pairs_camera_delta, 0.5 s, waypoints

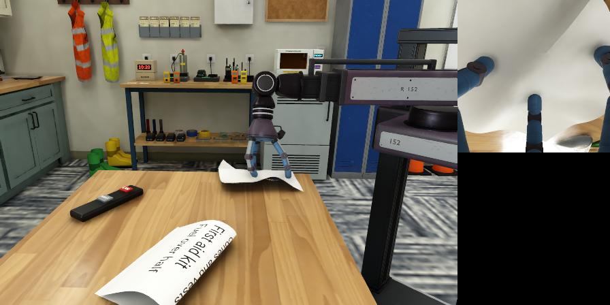R 88 55 957, -6 100 -2, 24 -1 -97, 90, tips 0 -58 147, 69 40 147, -17 11 148. Camera 1260, 1 -95 -31

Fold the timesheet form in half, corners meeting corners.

position x=+2 y=+1 z=+0 rotation rx=+0.5 ry=+0.0 rz=-0.7 grip=-2 thumb thumb_x=+0 thumb_y=-1 thumb_z=+0 index index_x=+0 index_y=+0 index_z=-1 middle middle_x=-2 middle_y=-5 middle_z=-4
